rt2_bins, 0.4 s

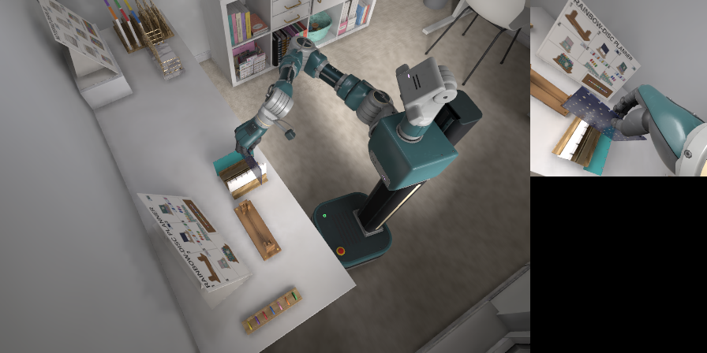R 524 -186 1059, 11 -12 -99, 96 26 8, 0, tips 15 39 124, 24 53 126, 7 52 125, -10 43 57, -22 41 52. Base. Camera 639 391 1990, -13 -44 -89, -95 32 -1

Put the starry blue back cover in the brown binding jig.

0 128 128 128 128 128 128 255 128 128 128 128 128 128 128 128 128 128 128 128 128 128 128 132 184 128
